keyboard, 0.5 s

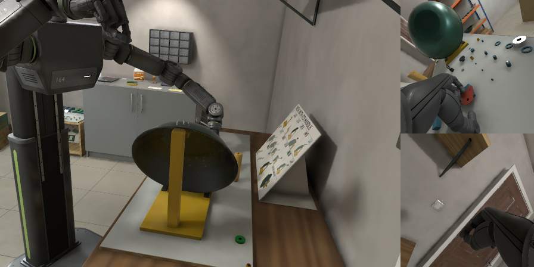R -144 28 599, 56 77 -30, 68 -63 -36, 0, tips 8 41 101, 18 41 105, 5 37 57, -8 35 51, -18 34 46. L 72 518 1187, 0 100 -2, 15 2 99, 25, tips 13 -13 90, 13 -66 91, 5 -37 62, -8 -34 55, -18 -32 50. Base. Camera 538, 3 33 94, 100 -8 0

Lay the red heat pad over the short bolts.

L> a2 r7 s12
